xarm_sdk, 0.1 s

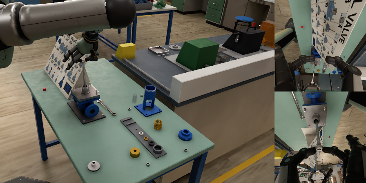R 428 -4 281, -5 48 -88, -100 -2 4, 14, tips 0 -19 130, 23 78 145, 0 13 131, -23 77 145. L 463 301 303, 0 -25 -97, 100 0 0, 24, tips 0 22 129, 23 -102 130, 0 -20 131, -23 -102 130. Base. Camera -8 -1040 778, 51 70 -50, 83 -56 7
right.set_servo_cartesian([428.2, -3.6, 281.1, 177.1, 28.6, -90.1])
right.set_gripper_position(97)
right.move_thumb(0.0, -19.1, 129.6)
right.move_index(23.0, 77.6, 145.0)
right.move_middle(0.0, 12.9, 131.2)
right.move_ring(-23.0, 77.4, 144.9)
left.set_servo_cartesian([463.5, 301.1, 302.9, -179.8, 14.7, 90.2])
left.set_gripper_position(165)
left.move_thumb(0.0, 22.1, 129.1)
left.move_index(23.0, -102.0, 129.8)
left.move_middle(0.0, -20.0, 130.6)
left.move_ring(-23.0, -102.0, 129.8)
base.move(0.0, 0.0, 0.0)

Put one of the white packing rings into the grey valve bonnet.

right.set_servo_cartesian([430.1, -3.2, 269.4, 177.1, 28.6, -90.1])
right.set_gripper_position(0)
right.move_thumb(0.0, -14.7, 127.4)
right.move_index(23.0, 77.3, 145.1)
right.move_middle(0.0, 5.8, 127.4)
right.move_ring(-23.0, 77.1, 145.1)
left.move_thumb(0.0, 21.8, 129.0)
left.move_index(23.0, -103.5, 129.1)
left.move_middle(0.0, -20.1, 130.0)
left.move_ring(-23.0, -103.6, 129.1)
